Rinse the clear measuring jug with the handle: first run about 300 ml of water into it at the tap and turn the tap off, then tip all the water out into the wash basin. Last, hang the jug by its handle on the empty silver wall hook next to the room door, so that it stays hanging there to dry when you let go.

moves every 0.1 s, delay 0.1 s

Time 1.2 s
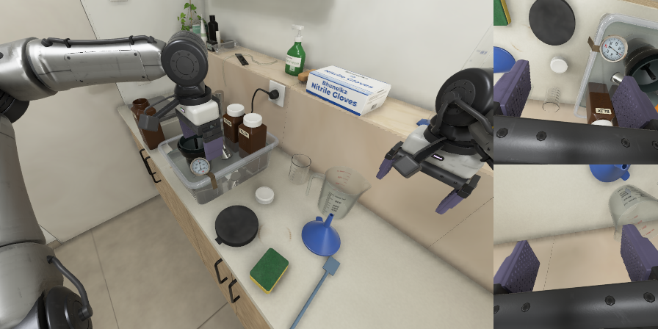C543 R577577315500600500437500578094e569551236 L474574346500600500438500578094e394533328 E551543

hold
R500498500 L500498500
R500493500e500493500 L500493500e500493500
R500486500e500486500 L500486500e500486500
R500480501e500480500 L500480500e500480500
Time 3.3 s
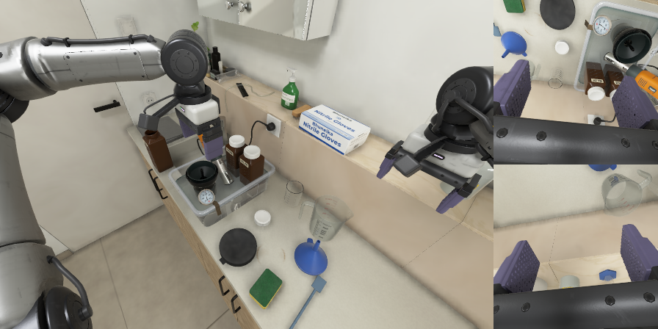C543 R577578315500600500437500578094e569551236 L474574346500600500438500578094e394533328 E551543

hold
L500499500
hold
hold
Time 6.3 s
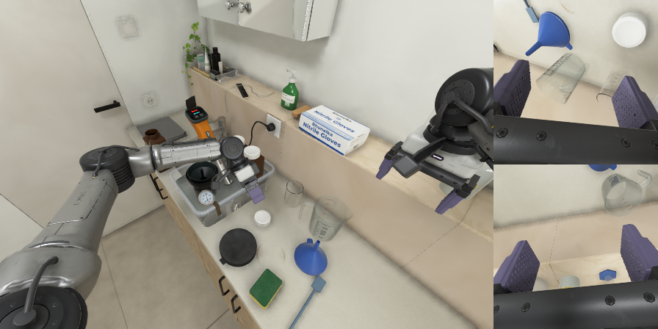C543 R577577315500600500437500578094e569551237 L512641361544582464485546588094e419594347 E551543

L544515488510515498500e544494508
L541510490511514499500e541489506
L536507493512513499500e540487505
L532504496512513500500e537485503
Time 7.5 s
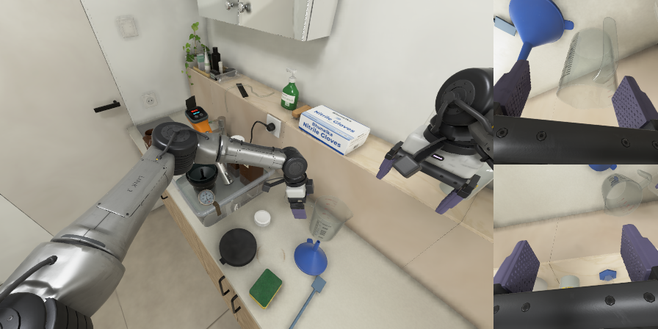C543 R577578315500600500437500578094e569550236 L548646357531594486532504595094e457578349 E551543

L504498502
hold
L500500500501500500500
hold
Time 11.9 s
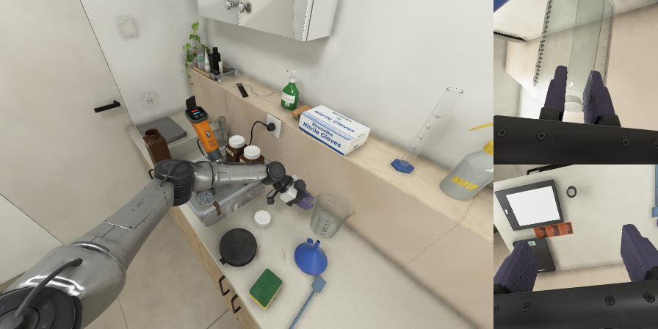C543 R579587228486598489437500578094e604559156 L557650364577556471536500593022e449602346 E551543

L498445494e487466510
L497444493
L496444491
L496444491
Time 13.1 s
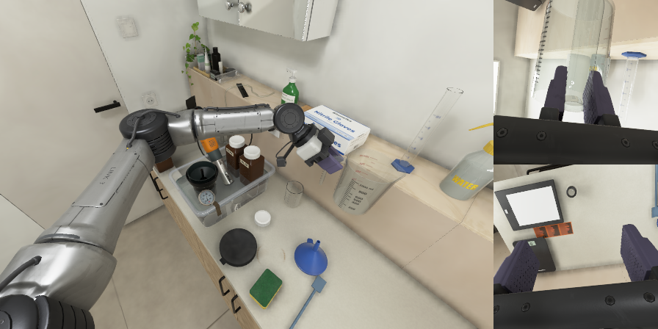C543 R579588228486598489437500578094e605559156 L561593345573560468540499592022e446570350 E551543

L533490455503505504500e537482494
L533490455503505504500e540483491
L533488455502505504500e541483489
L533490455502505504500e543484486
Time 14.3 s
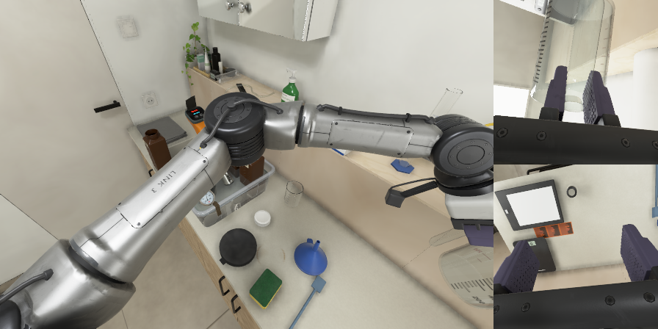C543 R579587228486598489437500578094e604559156 L602580290551577463559499581022e499551326 E551543

L514495481501502502500
L506498492
L502499498
hold
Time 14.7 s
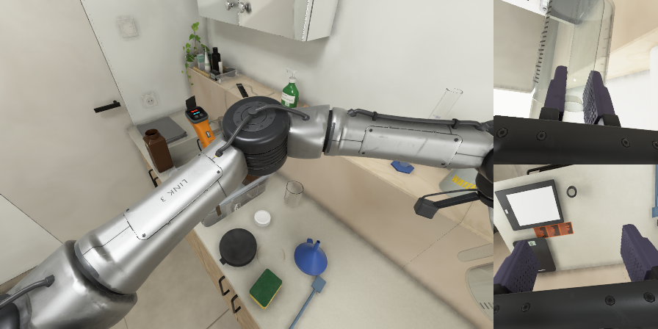C543 R579587228486598489437500578094e604559156 L605579285549579463560500580022e504550321 E551543

hold
L500499500
R500496500e500495500 L500496500e500495500
R500490500e500489500 L500490500e500489500
R500483500e500482500 L501482500e500482500
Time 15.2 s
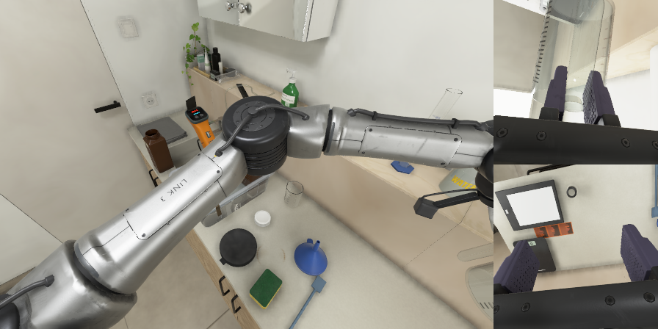C543 R579587228486598489437500578094e605560156 L605579285549579463560500580022e504551321 E551543

R500478500e500478500 L500477500e500478500
R500473500e500475501 L500472500e500475499
R500473500e500476501 L500473500e500476499
R500476500e500478501 L500476500e500478499
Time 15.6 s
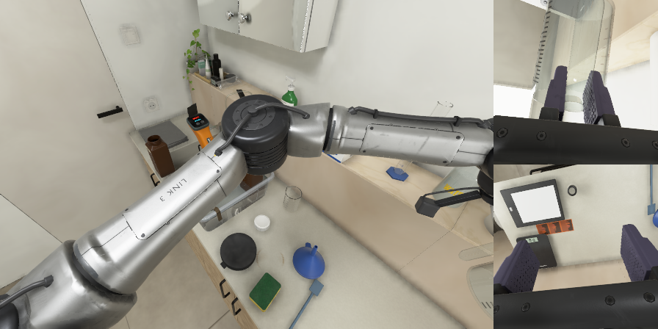C543 R579586228486598489437500578094e604558156 L605578285549579463560500580022e503549320 E551543

R500480500e500480501 L500480500e500481500
R500480500e500480501 L500480500e500481500
R501481500e500480500 L500480500e500481500
R501482500e500482500 L500481500e500482501
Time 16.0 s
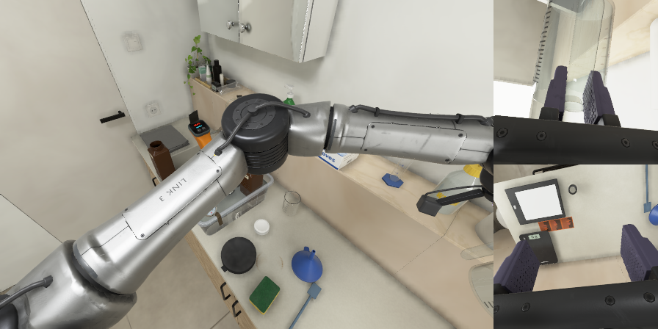C543 R579585228486598489437500578094e604558156 L605577284549579463560500580022e503549320 E551543

R500482500e500481501 L500482500e500481501
R500479500e500479501 L500479500e500479501
R500478500e500478501 L500477501e500478500
R500479500e500479501 L500478501e500479500
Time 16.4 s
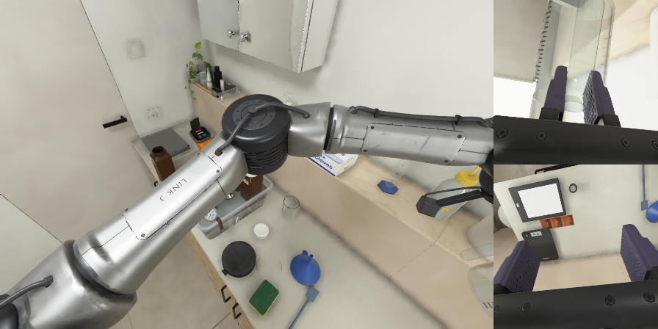C543 R579586228486598489437500578094e604558156 L605578285549579463560500580022e504549320 E551543

R500481500e500480500 L500480500e500480500
R500484500e500481500 L500484500e500482501
R500490500e500486500 L500490500e500487501
hold
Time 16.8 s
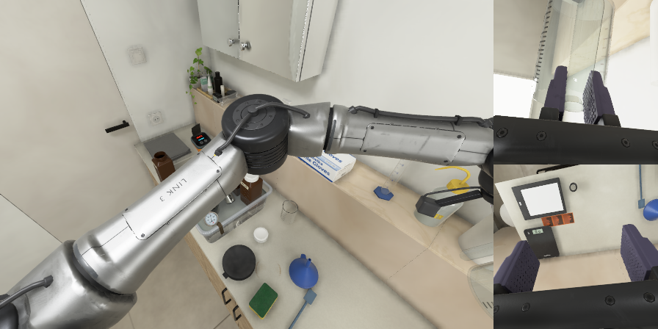C543 R579587228486598489437500578094e604558156 L605579285549579463560500580022e503550321 E551543

R500500500
hold
hold
hold
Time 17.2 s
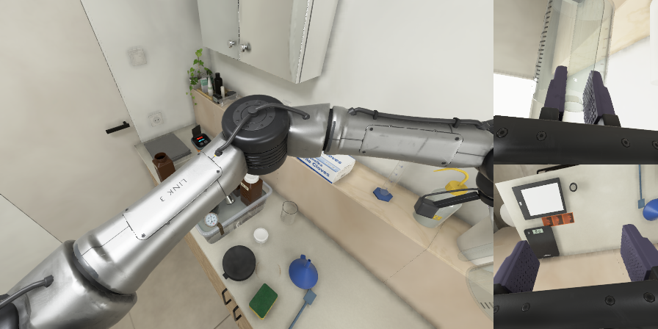C543 R579587228486598489437500578094e604558156 L605579285549579463560500580022e503550321 E551543

B500501500
B500504500
B500509501
B500514501
B500519501
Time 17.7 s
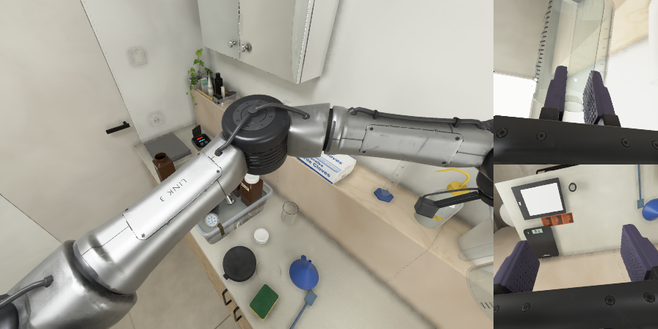C543 R579587228486598489437500578094e604558156 L605579285549579463560500580022e503550321 E551543

B500524501
B500529502
B500534502
B500538502
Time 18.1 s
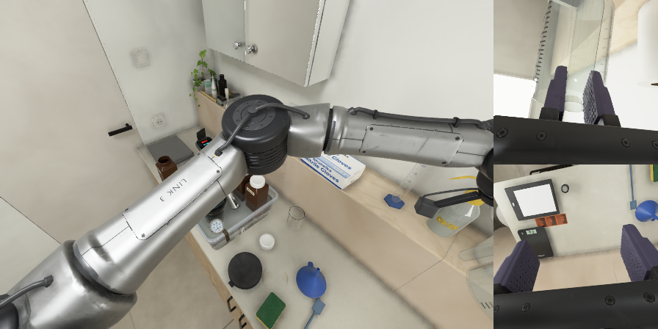C543 R579587228486598489437500578094e603558157 L605579285549579463560500580022e502550322 E551543

B501543502
B501547503
B500551503
B500554504
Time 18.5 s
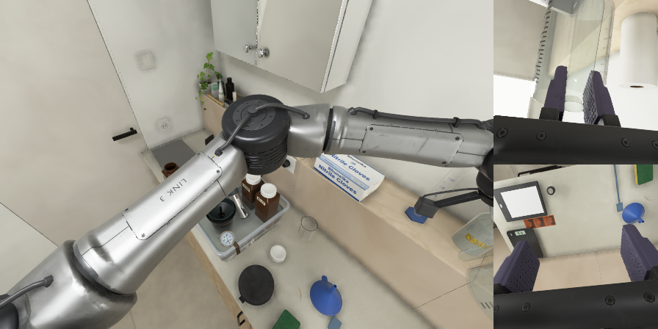C543 R579587228486598489437500578094e604558156 L605579285549579463560500580022e503550321 E551543

B501558504
B502562504
B502565503
B501567504
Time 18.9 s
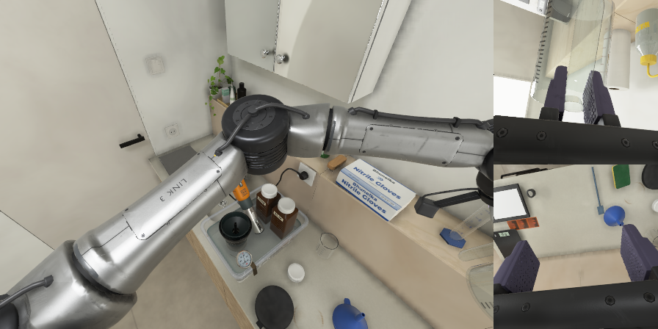C543 R579587228486598489437500578094e604558156 L605579285549579463560500580022e503550321 E551543

B501569504
B502572504
B503575504
B503576505
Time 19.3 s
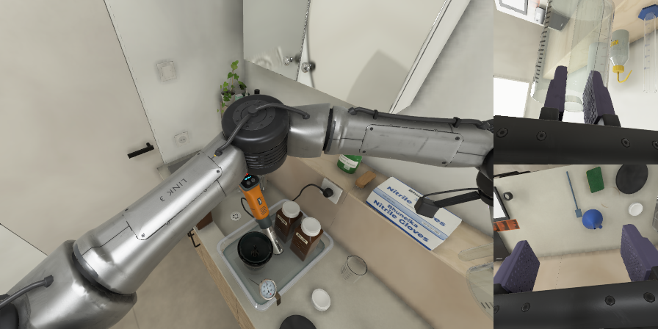C543 R579587228486598489437500578094e602558159 L605579285549579463560500580022e501550324 E551543

B503577505
B503578505
B503579505
B504578505
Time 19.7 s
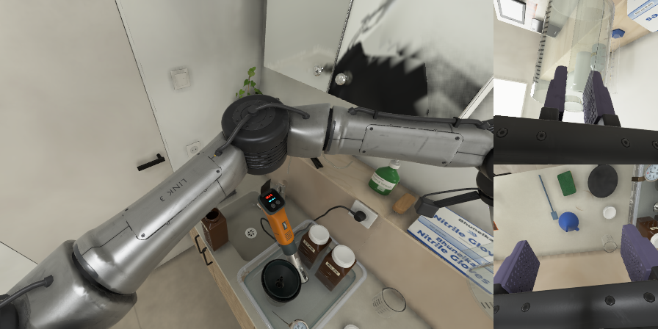C543 R579587228486598489437500578094e602558159 L605579285549579463560500580022e501550324 E551543

B505578504
B504578504
B504577505
B505576505
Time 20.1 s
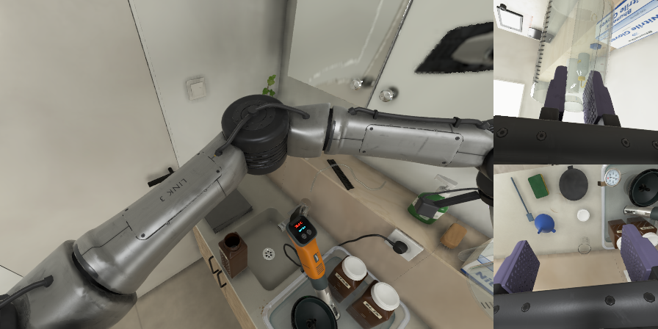C543 R579587228486598489437500578094e602558159 L605579285549579463560500580022e501550324 E551543

B505574504
B505573504
B505571504
B505569504
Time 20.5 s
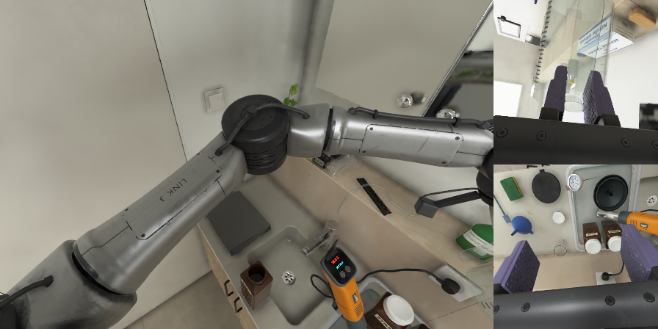C543 R579587228486598489437500578094e602558159 L605579285549579463560500580022e501550324 E551543

B505566504
B505563504
B505559504
B505556504
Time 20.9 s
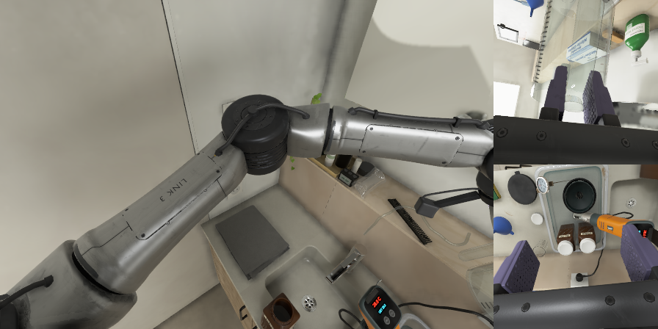C543 R579587228486598489437500578094e603558158 L605579285549579463560500580022e502550323 E551543

B505552503
B505549503
B504545503
B504541502
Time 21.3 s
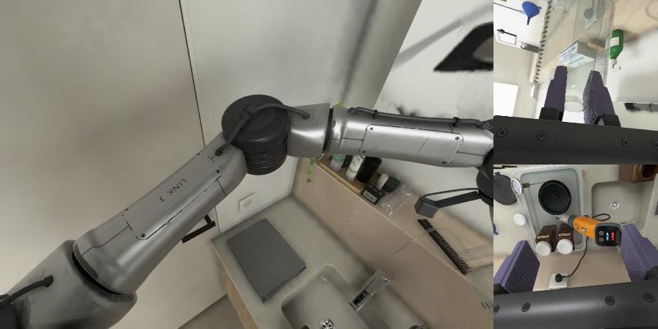C543 R579587228486598489437500578094e603558158 L605579285549579463560500580022e502550322 E551543

B504536502
B503531502
B502526502
B502521501
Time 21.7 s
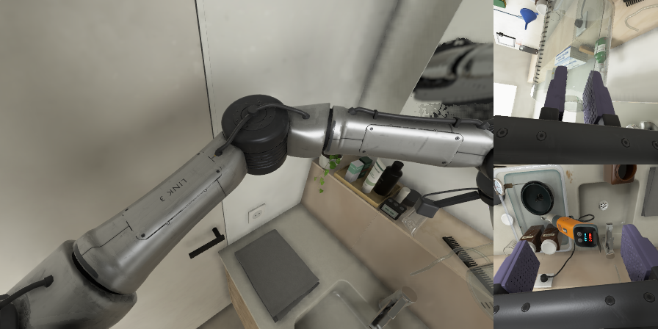C543 R579587228486598489437500578094e604558157 L605579285549579463560500580022e503550322 E551543

B502517501
B502512501
B501506500
hold
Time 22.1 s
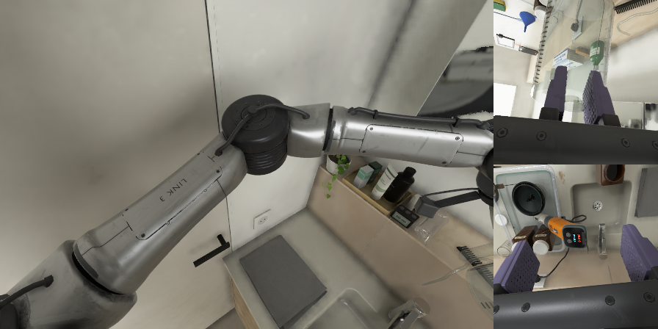C543 R579587228486598489437500578094e604558156 L605579285549579463560500580022e503550321 E551543

hold
hold
hold
hold
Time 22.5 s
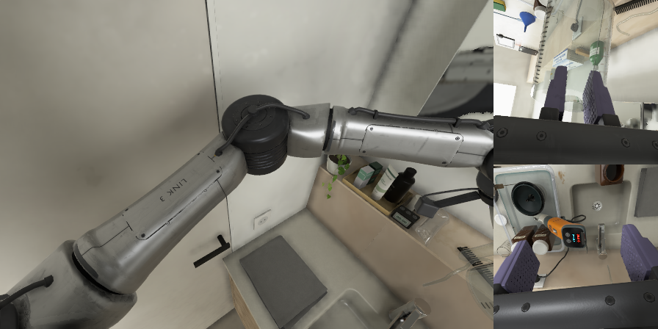C543 R579587228486598489437500578094e604558156 L605579285549579463560500580022e503550321 E551543

E494500
E473501
E442503
E406505
E378507
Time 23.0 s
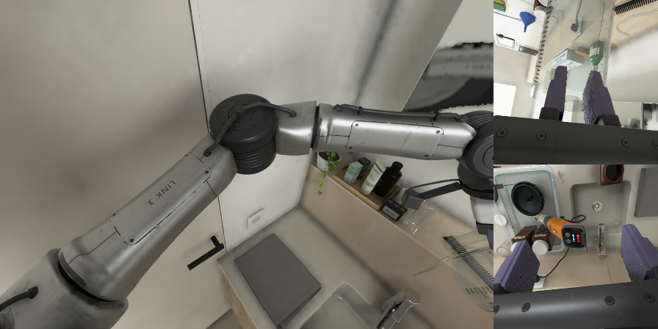C543 R579587239488598488428500569094e613558170 L597579298554579470549500587022e492550320 E544543

E361507
E358507
E371507
E397506
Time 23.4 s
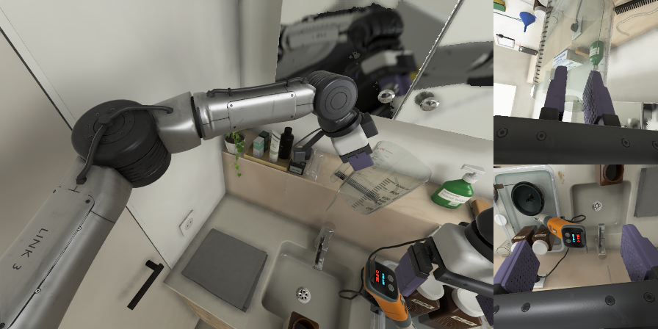C544 R565586276495598483404500527094e628558231 L554578337562579499503500600022e450549307 E516545

E433504
hold
hold
hold
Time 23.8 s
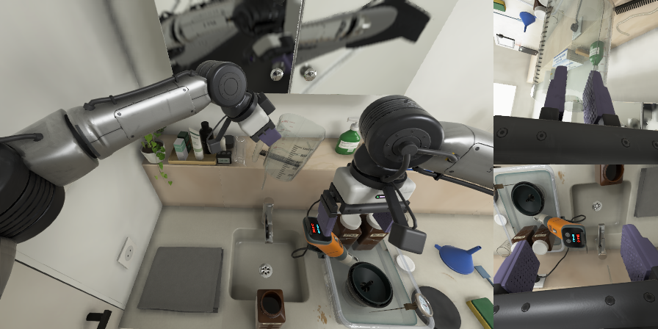C546 R545586297501598483400500491094e619557277 L512578349558579521467500594022e426549284 E495546

hold
hold
hold
R500500500500500500460 L497508497499500501500
R500500500500500500460 L494518493499500503500
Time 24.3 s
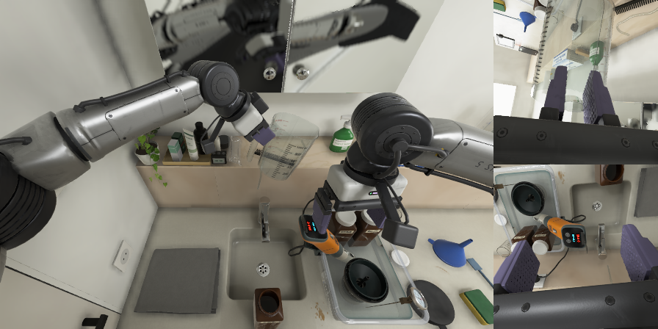C546 R544586297501598483401500490094e619557278 L511579349557579521466500594022e425549283 E494546

R500500500500500500460 L490532487498500506500
L487541482497499509500e488503498
R500500500500500500460 L484549480496499510500e488504498
R500500500500500500467 L483550479496500510500e490505499
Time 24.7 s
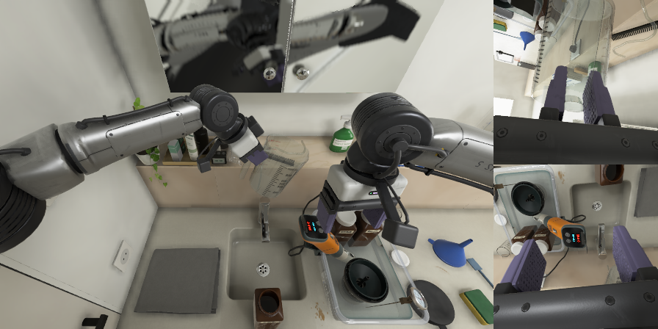C546 R544586297501598483401500490068e619557278 L506595342548586518465500594022e420551283 E494546

L483550480495500510500
L483549479495499510500
L484549479496499510500
L483549479496499510500e499509502
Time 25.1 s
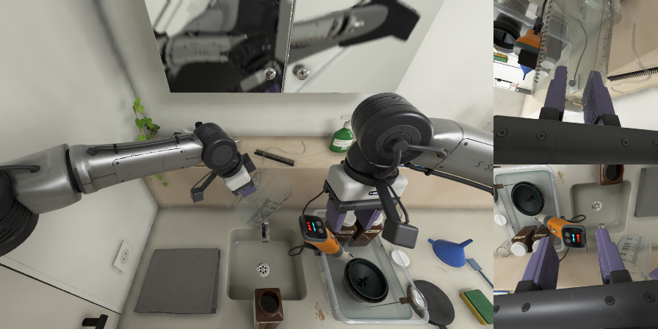C546 R544586297501598483401500490044e619557278 L499616334534593513464500593022e417555283 E494546

L483549480496499510500e501508502
L484549480496500510500e503511503
L488550481497500507500e501516503
R500500501 L492550482499499503500e500520503
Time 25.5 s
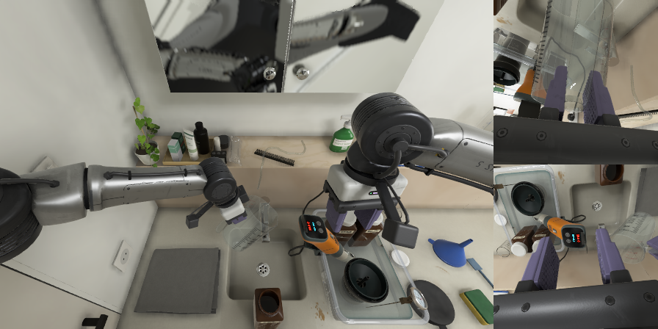C546 R544586297501598483401500490044e619557278 L492637326522597508463500593022e417560284 E494546

R498503504501500498500 L498551484501498498500e500524503
R496508509502500496500 L502551486503497494500
R492513517503500494500e484492510 L504551487504497492500
R489519524504500491500e479490513 L503552487504497492500
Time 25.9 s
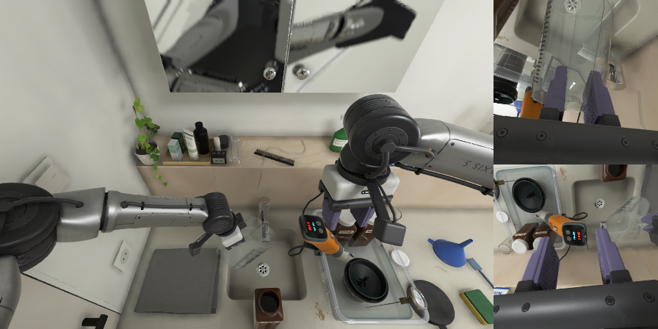C546 R542589301506599485401505490044e616557281 L492659320527595513460499592022e417571285 E494546

R486525532506500488500e468487518 L504552487504497492500
R484530537507500486500e462488520 L504551487504498492500
R483530540508500485500e457495522 L504551487504498491500
R482531540508500485500e453496521 L503550487503497492500
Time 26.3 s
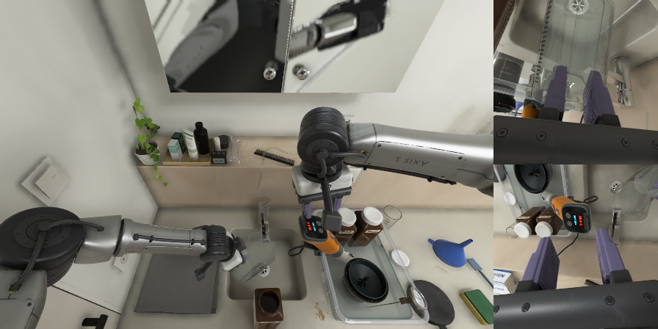C546 R536600315525597493403525491044e601553289 L494681314538591519457499590022e416588284 E494546

R482531540507501485500e450495519 L502544489503497493500
R482530541508501485500e449500517 L502539491503498494500
R482530540508500485500 L502535492503498494500
R482532539508500485500 L502533493503497494500
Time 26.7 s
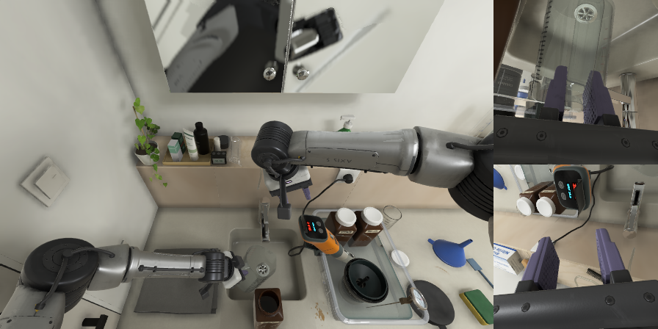C546 R529613332546589502411546496044e580553296 L495698310545586523454500589022e415606278 E494546

R483533535507500486500 L502528498503496496500
R484537531506500489500 L503523505502494497500
R486542523505499492500 L505516515501490498500
R489546516503499495500 L506511522501487499500
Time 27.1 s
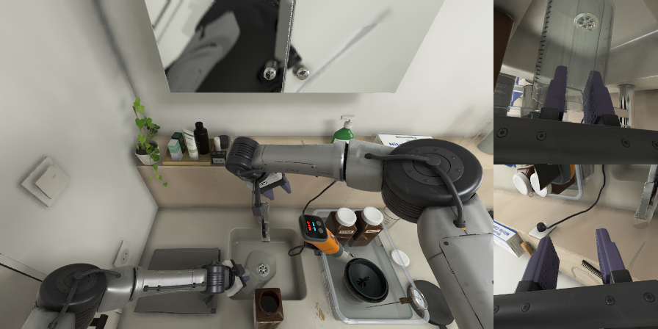C546 R523628345560580509420560500044e561564300 L497708311547583530446500584022e416619272 E494546

R491550510 L507507526501485500500
R492553507 L507506525500486500500
R492555504 L506505520500489499500
R492555503 L503503514501492499500
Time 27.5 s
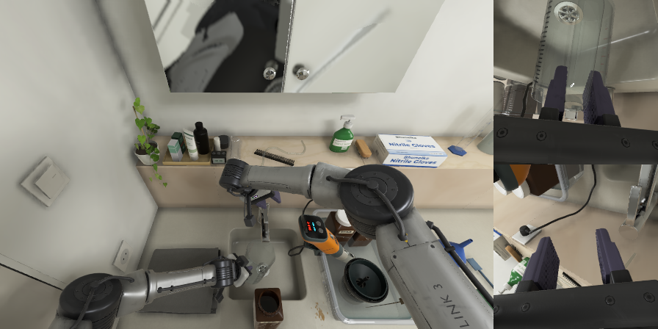C546 R519649348561578510421562500044e551579300 L500711321541583538431501573022e423625271 E494546

R492555503 L501501507
R493554503
R493548503 L500499501500500500500
R494540502
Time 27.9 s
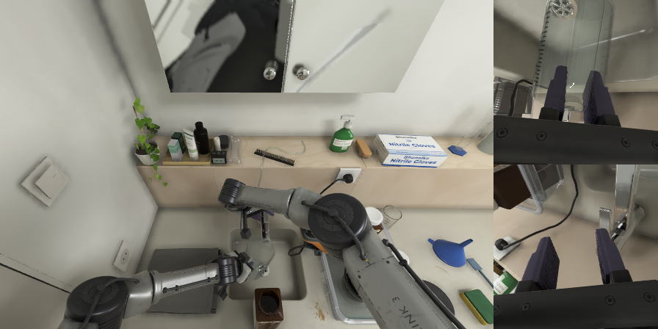C546 R516670349561578510421562500044e541595296 L500712323539583540429500570022e424626270 E494546

R496528501501500500500
R498518501
R499509501
hold
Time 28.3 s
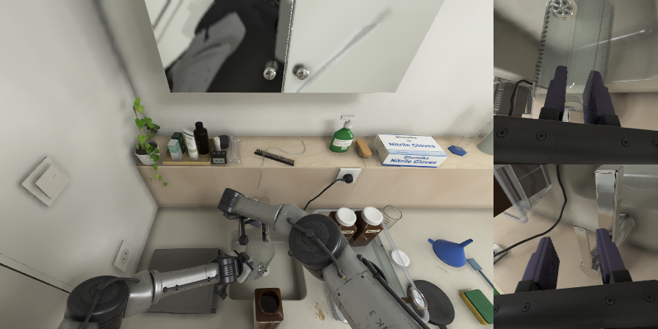C546 R515679350561578510421562501044e535603292 L500712323539583540429500570022e424626270 E494546

hold
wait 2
R503505501500500500496
R506510502
R510516503499500500500
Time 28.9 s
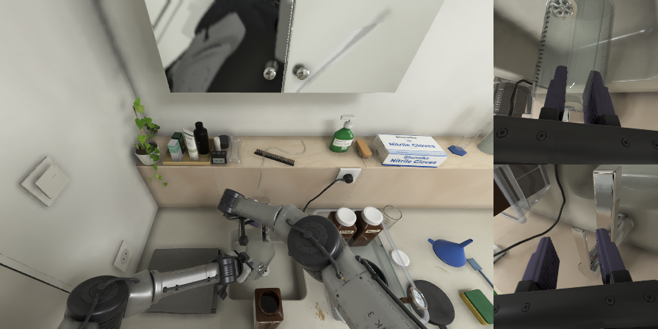C546 R516680350561578510421562501044e535604292 L500712323539583540429500570022e424626270 E494546

R512519505
R511518505
R507513503
R503506502
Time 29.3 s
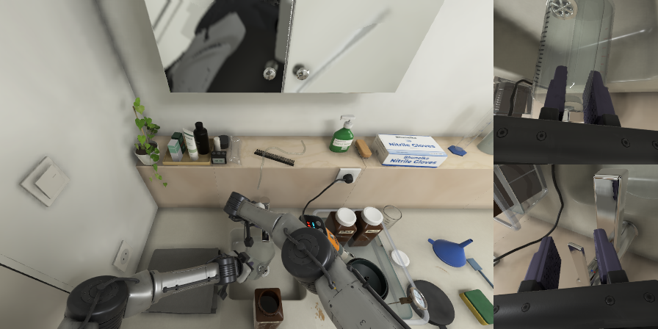C546 R520687352561578509421562500040e531611288 L500712323539583540429500570022e424626270 E494546

hold
R500500500
R500500500500500500472
hold
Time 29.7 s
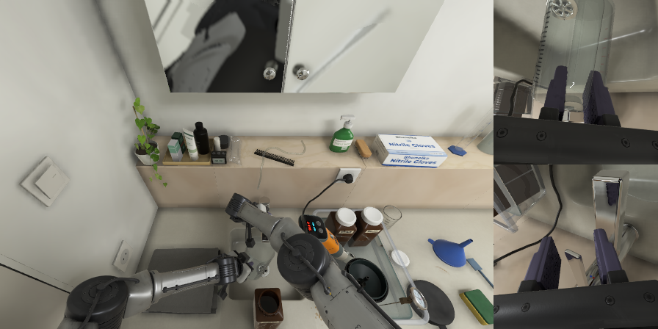C546 R521688352561578510421562500040e531612287 L500712323539583540429500570022e424626270 E494546

hold
hold
hold
hold
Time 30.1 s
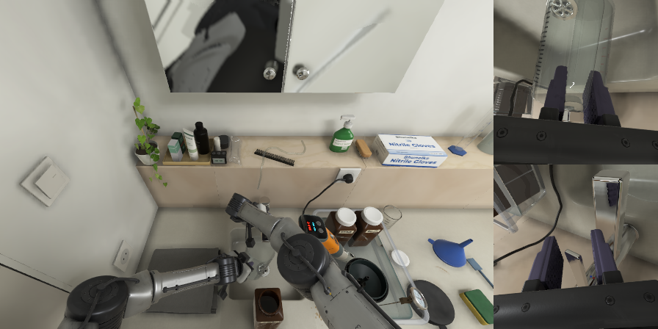C546 R521688352561578510421562500025e530612287 L500712323539583540429500570022e424626270 E494546

hold
hold
R500500500
hold
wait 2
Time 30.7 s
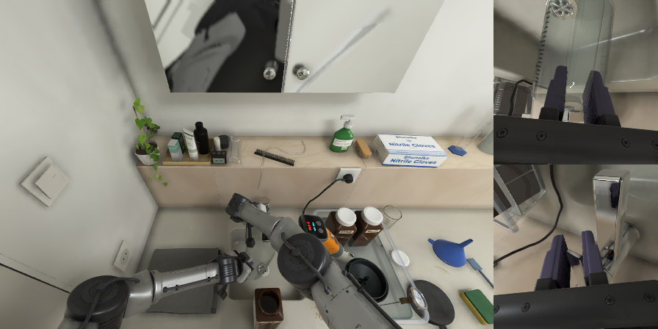C546 R521688352561578510421562501017e531612287 L500712323539583540429500570022e424626270 E494546

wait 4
R500493501
R500486502
R500482505
R501482506
